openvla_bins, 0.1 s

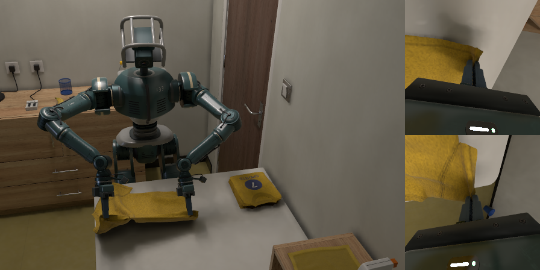R -387 319 1645, 6 100 -5, 49 -7 -87, 3. L -55 337 1798, 13 99 -5, 21 -8 -97, 3. Base. Camera 2077, 3 -86 -51

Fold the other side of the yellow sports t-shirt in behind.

130 138 125 128 127 124 0 130 136 125 127 129 127 1 128 128 128
